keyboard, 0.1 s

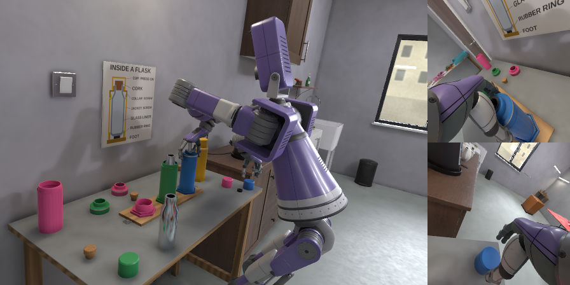R 257 495 1360, 0 100 0, 87 0 49, 70, tips 15 4 125, 24 89 126, 6 89 126, -10 40 66. L -63 383 1218, 1 100 0, 79 -1 62, 79, tips 15 0 125, 24 -93 126, 6 -94 125, -10 -40 66. Base. Camera 571, 3 24 97, 99 -13 0

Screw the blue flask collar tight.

L> q3 x8 thumb 0 -2 0 index 0 1 0 middle 0 1 0
